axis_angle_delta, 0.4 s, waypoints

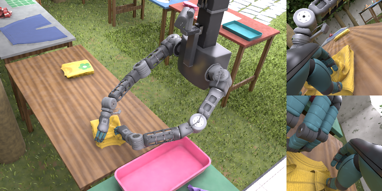R 769 55 49, 38 -2 -92, 46 87 17, 30, tips 15 24 124, 21 69 125, 4 69 125, -12 69 121. L 641 94 49, 4 -46 -89, -7 88 -46, 28, tips 15 -25 124, 21 -68 125, 4 -68 125, -13 -69 122. Base. Camera 1201 1122 1335, -43 -64 -63, -85 52 6

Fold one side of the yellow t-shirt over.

right position: -1.7 2.4 6.5; rotation: 0.93 -0.37 0.06 3.9; gripper: 3.0; thumb: 0.0 0.0 0.0; index: 0.0 0.0 0.0; middle: 0.0 0.1 0.0; ring: 0.0 0.0 0.0
left position: 0.6 2.5 6.5; thumb: -0.1 0.1 0.0; index: 0.0 -0.1 0.1; middle: 0.0 0.0 0.0; ring: 0.0 0.0 0.0
